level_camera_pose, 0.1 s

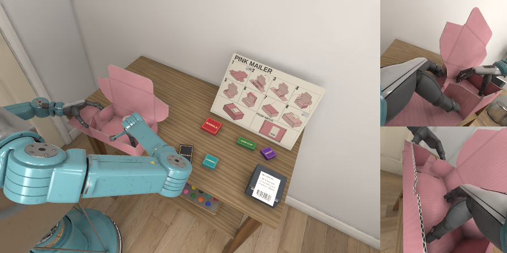R -197 826 632, 0 100 4, -34 -4 94, 96, tips 15 -12 123, 21 106 124, 4 103 126. L -364 796 693, 82 32 -48, -53 12 -84, 87, tips 15 4 124, 21 -98 125, 4 -98 125. Base. Camera 841, 6 76 64, 100 -8 0
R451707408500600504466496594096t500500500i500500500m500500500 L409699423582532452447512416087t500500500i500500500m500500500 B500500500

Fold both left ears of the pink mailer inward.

R451712406500600500466500594086t501518504m501485502 L414699422582532453447512416093t500502500i500498500m500496500
